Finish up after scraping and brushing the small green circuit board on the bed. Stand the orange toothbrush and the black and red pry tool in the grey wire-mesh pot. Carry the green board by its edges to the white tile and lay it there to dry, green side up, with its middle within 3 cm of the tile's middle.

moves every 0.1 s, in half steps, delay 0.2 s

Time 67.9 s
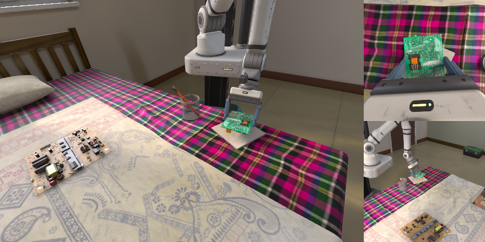C536 R547601377473585455414501551098e560459412

R502524499
R502524499
R500518500
R498512501500498500512
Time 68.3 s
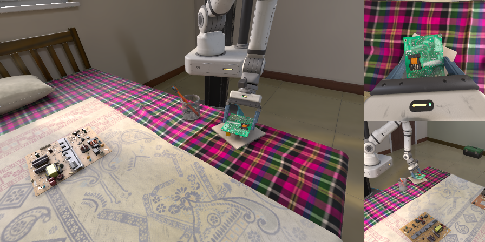C536 R547606377473585454414501551098e561464409

R500504500
hold
hold
hold
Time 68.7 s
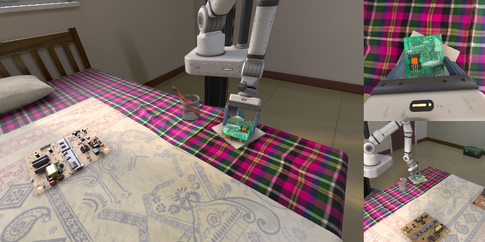C536 R547608377474585454414501551110e561465408

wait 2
R500494500
R500486500
R499468503
R499450503
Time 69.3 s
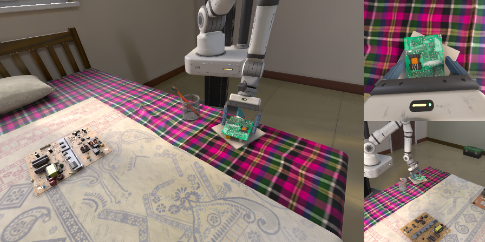C536 R547607377474585454414501551110e561464408

R498430505
R499416507501502502500
R497414510
R499424509500500500500
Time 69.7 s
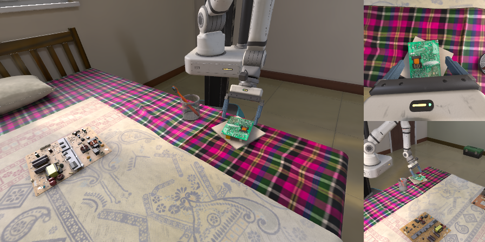C536 R546591379473585455414500551110e558452418

R499444509
R500464504501500497500
R501484502
R500494500500500500500
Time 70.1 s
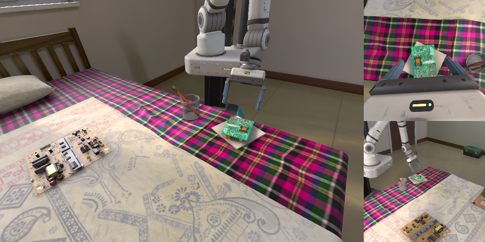C536 R546581380474585455414501551110e554442429

hold
hold
hold
hold
